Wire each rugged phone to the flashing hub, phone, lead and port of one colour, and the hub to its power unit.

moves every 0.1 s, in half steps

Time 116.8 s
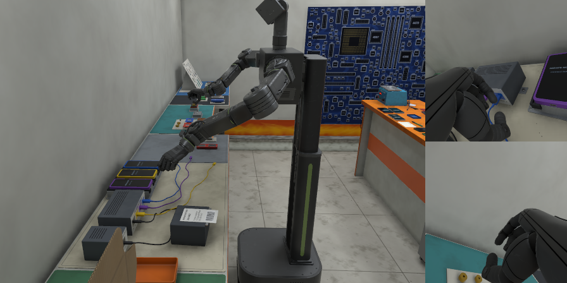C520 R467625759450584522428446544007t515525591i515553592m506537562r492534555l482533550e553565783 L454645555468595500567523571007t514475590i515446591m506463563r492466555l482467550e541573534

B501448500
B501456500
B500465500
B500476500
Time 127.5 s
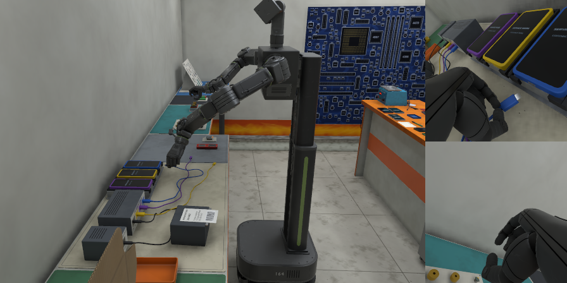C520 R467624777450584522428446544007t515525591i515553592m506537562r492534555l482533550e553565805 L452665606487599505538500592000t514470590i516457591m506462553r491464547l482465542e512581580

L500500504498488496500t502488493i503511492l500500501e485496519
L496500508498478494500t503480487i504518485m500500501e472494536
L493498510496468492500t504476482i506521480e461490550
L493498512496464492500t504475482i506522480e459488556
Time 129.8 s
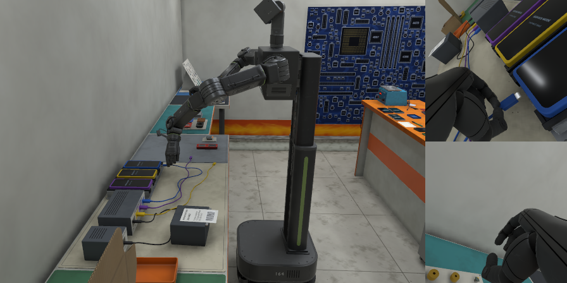C520 R468624777450584522428446544007t515525591i515553592m506537562r492534555l482533550e553565805 L449665609496600496501504600000t514468591i516457592m506462552r491464547l481465542e501577598

L492496504
L492496504496496498500
L492498502
L492498498
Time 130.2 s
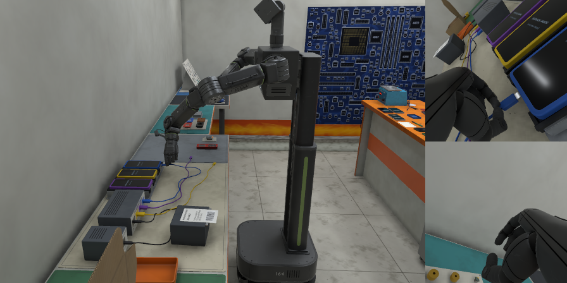C520 R467625777450584522428446544007t515525591i515553592m506537562r492534555l482533550e553565805 L448665610498600494499506600000t514468591i516457592m506462552r491464547l481465542e499577603

L492500498
L492498500
L488498503
L486498503
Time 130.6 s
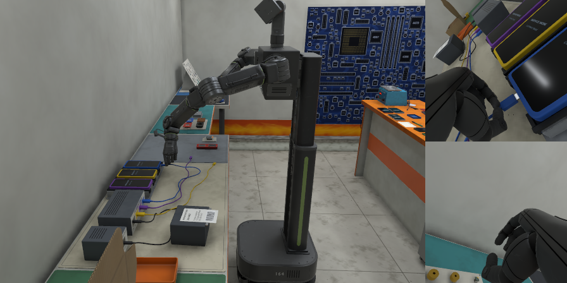C520 R468624777450584522428446544007t515525591i515553592m506537562r492534555l482533550e553565805 L447665610498600494499506600000t514468591i516457592m506462552r491464547l481465542e499577604

L484500503
L482500501i506523477
L482500501
L480498503
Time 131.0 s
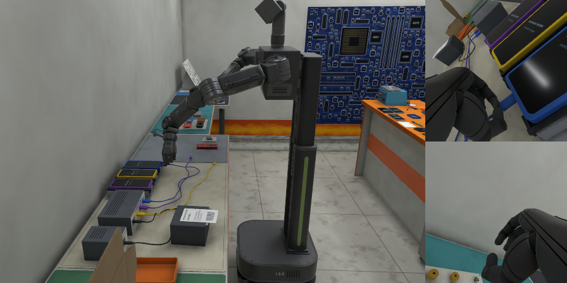C520 R468624777450584522428446544007t515525591i515553592m506537562r492534555l482533550e553565805 L446665610498600494499506600000t514468591i516457592m506462552r491464547l481465542e498578606

L484498503
hold
hold
hold
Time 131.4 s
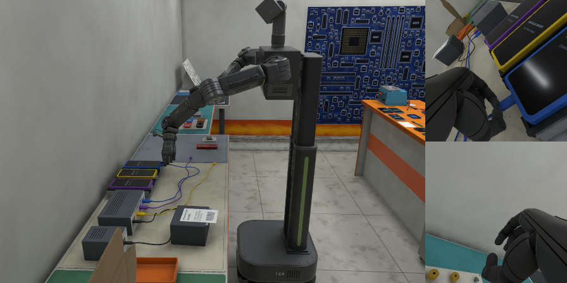C520 R468624777450584522428446544007t515525591i515553592m506537562r492534555l482533550e553565805 L446665610498600494499506600000t513467591i516456592m506462552r491464547l481465542e498579606

hold
hold
hold
hold
L496498502t506477481
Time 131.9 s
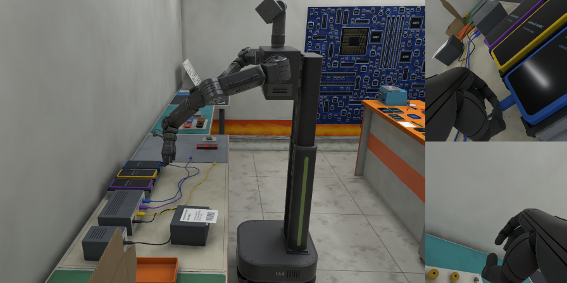C520 R468624777450584522428446544007t515525591i515553592m506537562r492534555l482533550e553565805 L446665610498600494499506600000t513467591i516456593m506462552r491464547l481465542e498579606

L504498500t504483488i504517485m500501503r500500501l501501502
Lt502497496i501502495m499501505r500501503l501502505
L504498500500500500500t501506500i499492499m500502507r501502507l501502505
Lt501508500i499490499m500501505l501501505
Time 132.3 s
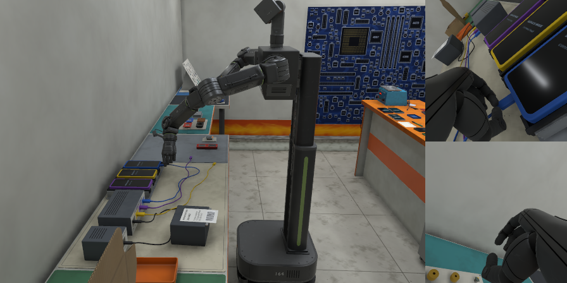C520 R467625777450584522428446544007t515525591i515553592m506537562r492534555l482533550e553565805 L446665611497600494499506600000t514469590i515452591m505464558r492466552l482467547e498578605

Lt501509501i499491500m500500503
L508484500500506500500t501507501m500500502r500500502l500500502
L512472499500512500500t500502500i499499500m500499503
L516464499500522504500t500499500i500501500l500500501e500458468
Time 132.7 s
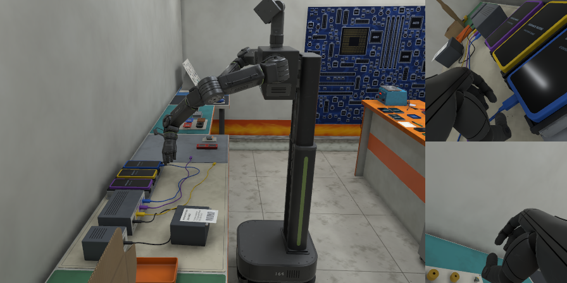C520 R467624777450584522428446544007t515525591i515553592m506537562r492534555l482533550e553565805 L446663611497600494503506600009t515476591i515445591m506464561r492466555l482467549e499576603

L518464501498530508500i500502501
L520464501499536512500
L522466503499540516500
L524466503501542518500
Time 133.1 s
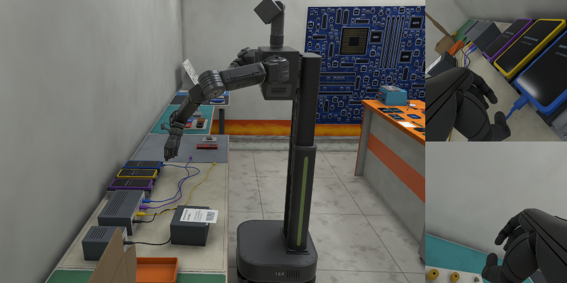C520 R467624777450584522428446544007t515525591i515553592m506537562r492534555l482533550e553565805 L449658611489599494521508597007t515475590i515447592m506463562r492466555l482467550e500569597

L526466502501544518500
L526464502501544518500
L526466504499544518500
L526466504499544518500
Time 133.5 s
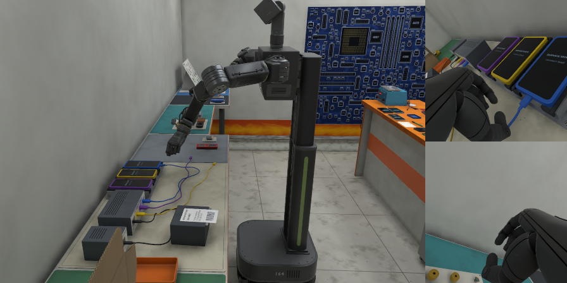C520 R468624777450584522428446544007t515525591i515553592m506537562r492534555l482533550e553565805 L452652612479598498542511590007t515474590i515447592m506463562r492466555l482467550e503563588

L524466505499544518500e535484444
L524466503501544518500e542496437
L522468503501542516500e546506437
L520472501501536514500e545510443
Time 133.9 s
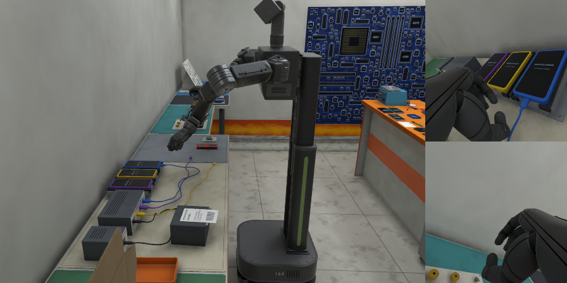C520 R467624777450584522428446544007t515525591i515553592m506537562r492534555l482533550e553565805 L455647612470595503561516578007t515474590i515447592m506463562r492466555l482467550e509561580

L518478501501528512500e537510456
L512484501500518508500e526508470
hold
hold
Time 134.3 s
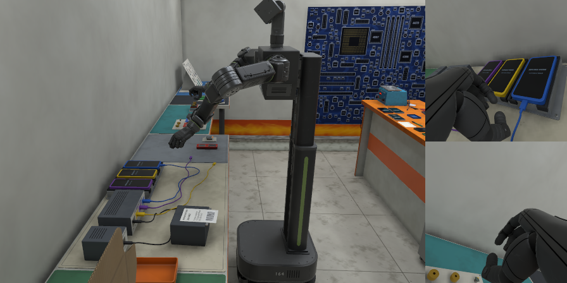C520 R468624777450584522428446544007t515525591i515553592m506537562r492534555l482533550e553565805 L457645613467594506567519572007t515474590i515447592m506463562r492466555l482467550e514563574

hold
hold
L507502510500508498500t500502500i500498499e504506496
L511504521500516496500e506516496
L516506537498526494500e510522491
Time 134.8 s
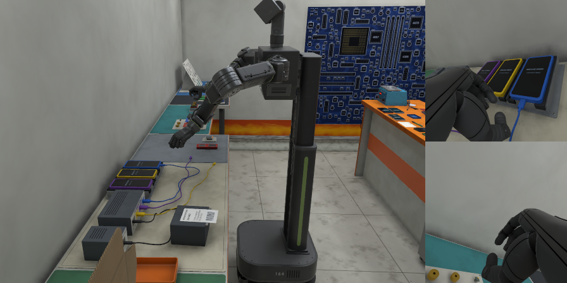C520 R467624777450584522428446544007t515525591i515553592m506537562r492534555l482533550e553565805 L457645614468594507570518569008t515476590i515446591m506463562r492466555l482467550e515563573

L521510547497534490500e512528491
L523516555495542490500e512530491
L525522559495546490500e506528498
L526528563496548494500e500528504
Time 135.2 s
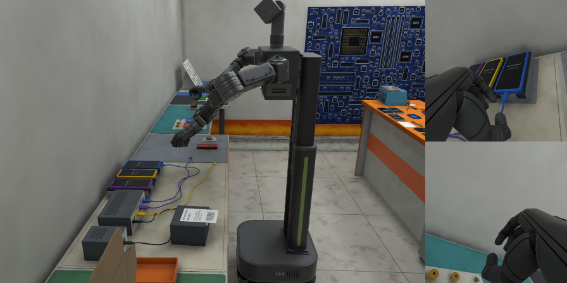C520 R468624777450584522428446544007t515525591i515553592m506537562r492534555l482533550e553565805 L460648622474596511583516554010t515476590i515445591m506463562r492466555l482467550e516568572

L528532564496548494500e498532508
L528538564496546496500e498536508
L528540564496546494500
L528546562496546492500
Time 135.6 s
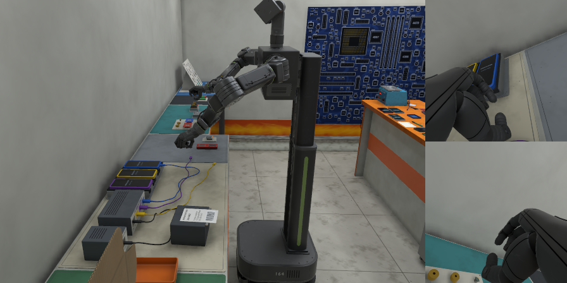C520 R467624777450584522428446544007t515525591i515553592m506537562r492534555l482533550e553565805 L464653632481597514594514531010t515476590i515445591m506463562r492466555l482467550e516573573

L526548561495546486500
L523550559495542482500
L521548553497538480500e482522529
L517540543497532482500
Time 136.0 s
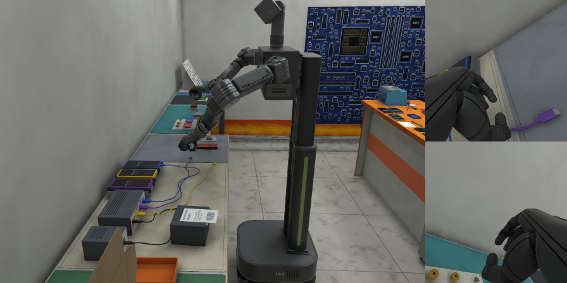C520 R467624777450584522428446544007t515525591i515553592m506537562r492534555l482533550e553565805 L468661642492599514599507509010t515476590i515445591m506463562r492466555l482467550e512576578

L514532533497524486500
hold
L507510510500508494500
hold
